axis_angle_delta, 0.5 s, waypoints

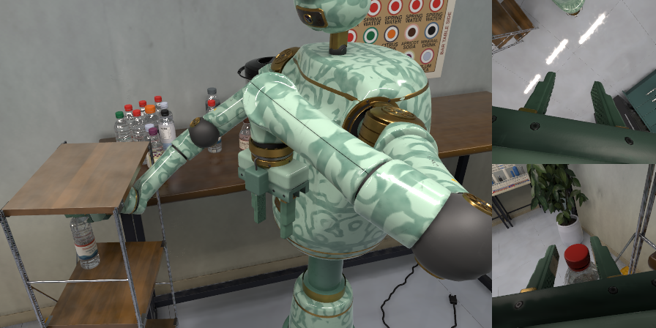R 691 -330 1138, 88 -42 -24, -43 -90 1, 44. L 252 289 1429, -1 1 -100, -47 88 1, 50. Base. Camera 425 821 1839, -21 -86 -47, -97 25 -3

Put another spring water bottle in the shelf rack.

right position: -17.7 0.8 1.5; rotation: -0.22 -0.17 -0.96 26.3
left position: 0.0 0.0 0.0
base: 0.0 0.0 0.0
